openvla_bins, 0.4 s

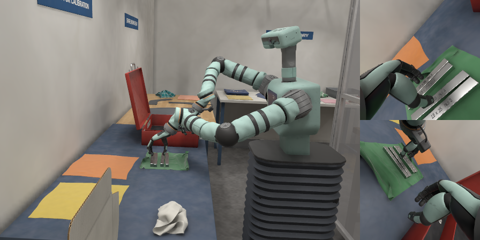R 45 62 1627, 4 97 24, -98 9 -20, 24, tips 13 21 104, 18 58 105, 3 58 105. L -101 150 1484, -4 97 23, 100 3 5, 40, tips 12 -13 104, 18 -65 106, 3 -65 106. Base. Camera 528, 4 -97 -23

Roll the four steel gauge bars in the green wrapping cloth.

128 128 128 128 128 128 77 128 128 128 128 128 128 128 128 128 150 133 132 128 129 129 126 128 128 128 128 128 128 128 128 128 128 128 128
